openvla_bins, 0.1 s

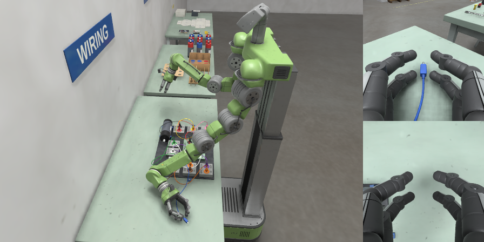R -132 -231 1849, -40 72 57, 8 -59 80, 29, tips 18 -23 147, 18 23 147, -18 23 147, -18 -23 147. L 10 452 1231, 60 68 -42, -78 37 -50, 20, tips 18 18 147, 18 -18 147, -18 -18 147, -18 18 147. Base. Camera 1925, 0 -81 -59

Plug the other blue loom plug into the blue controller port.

128 128 128 128 128 128 59 128 128 128 128 128 128 128 128 128 128 128 128 128 130 129 128 128 128 21 128 133 130 128 120 131 128 120 131 128 136 131 128 128 128
